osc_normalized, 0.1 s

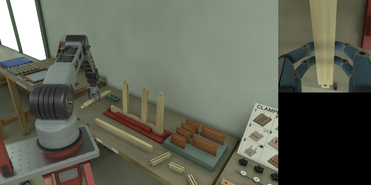R 828 -314 88, 23 -6 -97, -91 -37 -19, 33, tips 19 -24 146, 18 24 146, -18 24 146, -18 -25 146. Base. Camera -582 20 872, 79 -41 -45, -45 -89 1

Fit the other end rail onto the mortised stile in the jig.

[-0.062, -0.031, 0.048, -0.097, -0.109, -0.020, 0.72, 0.000, 0.000, 0.000, 0.000, 0.000, 0.000, 0.000, 0.000, 0.000, 0.000, 0.000, 0.000, 0.000, 0.000, 0.000]
